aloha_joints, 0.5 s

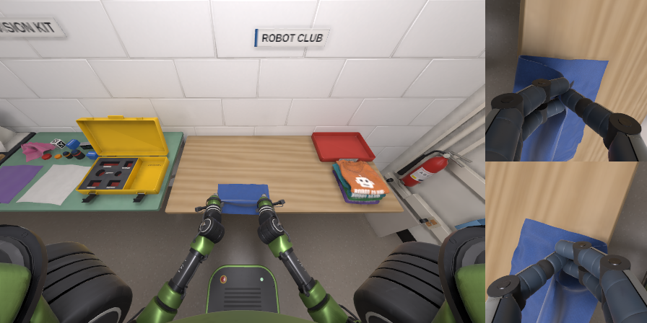R joints -32 -24 119 -46 -38 -156, 447 -129 80, 53 -25 -81, -82 -39 -42, 0, tips 0 -7 145, 12 -2 146, -12 2 147. L joints -29 -25 119 -56 -41 -117, 451 126 79, 53 1 -85, 84 12 53, 0, tips 0 4 144, 12 -5 146, -12 -8 146. Torso joints 657. Base. Head 0 52. Camera 106 0 856, 62 0 -79, 0 -100 0
[-0.507, -0.436, 2.082, -0.971, -0.709, -2.038, 0.00, 0.000, 0.004, 0.144, 0.012, -0.005, 0.146, -0.012, -0.008, 0.146, -0.557, -0.424, 2.078, -0.805, -0.655, -2.717, 0.00, 0.000, -0.007, 0.145, 0.012, -0.002, 0.146, -0.012, 0.002, 0.147, 0.657, 0.000, 0.000, 0.000, 0.001, 0.908]

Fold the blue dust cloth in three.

[-0.594, -0.515, 2.134, -1.057, -0.767, -1.931, 0.00, 0.000, -0.012, 0.136, 0.012, 0.006, 0.140, -0.012, 0.005, 0.140, -0.645, -0.501, 2.133, -0.903, -0.708, -2.599, 0.00, 0.000, 0.009, 0.136, 0.012, -0.013, 0.140, -0.012, -0.013, 0.140, 0.657, 0.000, 0.000, 0.000, 0.001, 0.909]
